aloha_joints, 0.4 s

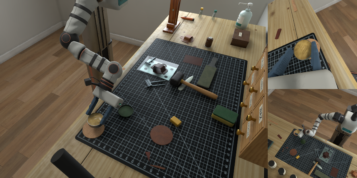R joints -21 48 95 -7 -90 -68, 264 -571 73, -13 -81 -57, -99 16 0, 68. Torso joints 904. Camera 645 -907 691, -32 63 -71, 89 45 0
[-0.370, 0.836, 1.652, -0.121, -1.569, -1.191, 0.71, 0.904]

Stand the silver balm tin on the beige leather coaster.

[-0.378, 0.831, 1.611, -0.124, -1.522, -1.177, 0.65, 0.904]
